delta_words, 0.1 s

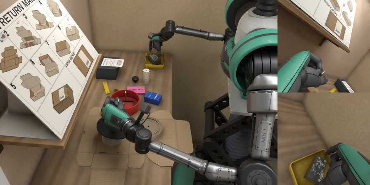R 94 773 1330, -1 100 0, -48 0 88, 60, tips 15 -4 125, 15 97 126, 6 44 68, -10 40 61, -22 40 54. L -85 614 735, -1 17 98, 97 25 -3, 0, tips 9 -38 125, 20 -38 72, 6 -37 71, -9 -37 59, -22 -38 55. Base. Camera 839, 0 62 78, 100 0 0

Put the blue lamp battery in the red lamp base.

R left 2 up 16 near 36 ccw 5 close 1t500500500i500499500m500500505r500500502l500499504 L right 0 tipaway 0t500479493i500503500m501504499r500500500l500500500 B500500500
